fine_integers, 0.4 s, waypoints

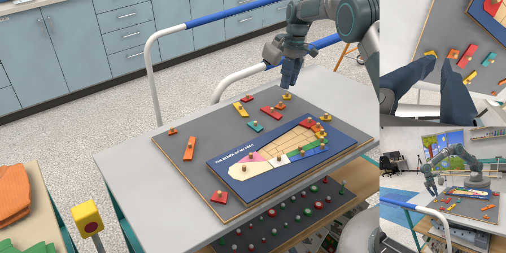R 655 -221 880, -5 23 -97, -18 95 24, 17. Base. Camera -133 571 1508, 73 -36 -58, -51 -85 -11
65483,-22133,88021,2857,-30768,-3695,1692,0,0,0

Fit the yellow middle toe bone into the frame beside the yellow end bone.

67959,-22969,86931,3538,-30738,-3635,1692,6,-12,-1
